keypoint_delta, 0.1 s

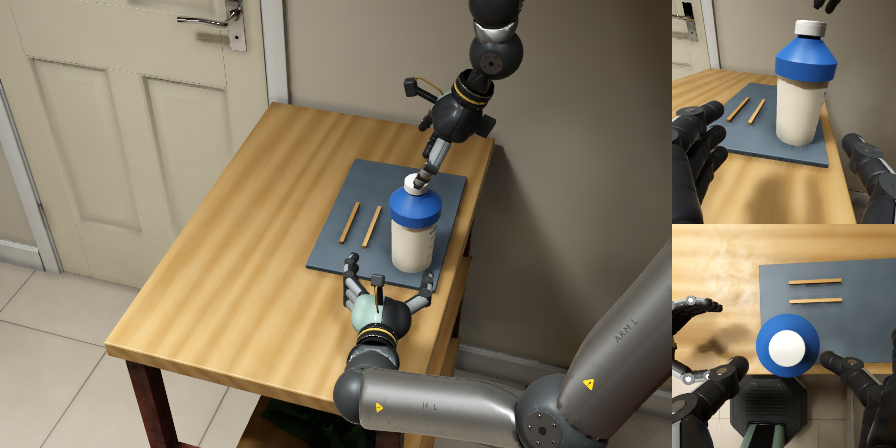R 136 788 1052, -38 92 9, 25 1 97, 63, tips 0 -41 145, 23 93 137, 0 40 146, -23 95 136. L 76 924 933, 17 9 98, 99 -1 -17, 104, tips 0 62 145, 23 -59 146, 0 -60 147, -23 -60 147. Base. Camera 1019, -1 66 75, 100 1 0

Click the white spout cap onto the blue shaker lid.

R529471492500499495503499507t500496500i500509493m500503500r500508493 L500500500505500499496500501t500501500i500500500m500500500r500500500 B500500500
